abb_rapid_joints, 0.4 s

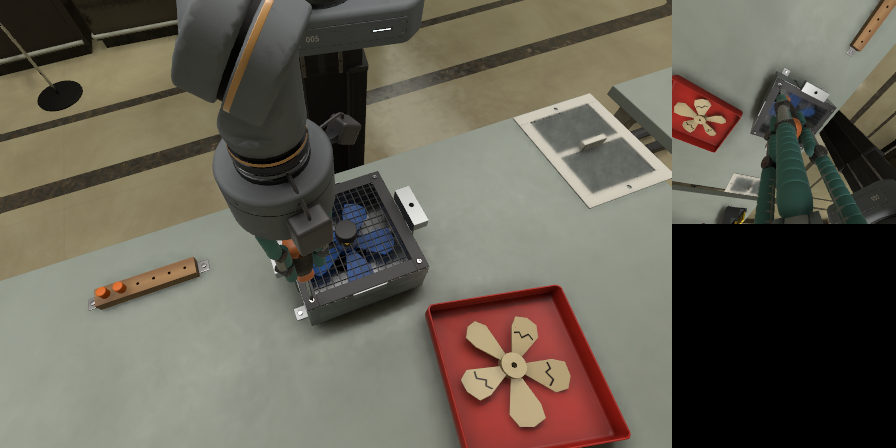R joints 45 -48 36 79 -22 77 -11, 595 -94 250, 1 0 -100, -15 -99 0, 31. Torso joints 871. Base. Camera 807 -64 687, -50 4 -86, 15 99 -4
MoveAbsJ [45.1,-47.6,35.7,79.0,-21.9,76.8,-10.6], vmax, fine, tool0;
g_MoveTo 30.7;
Set_torso [870.6];
Set_base [0.0,0.0,0.0];

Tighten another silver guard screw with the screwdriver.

MoveAbsJ [41.8,-43.6,35.0,80.6,-21.7,76.2,43.1], vmax, fine, tool0;
g_MoveTo 21.4;
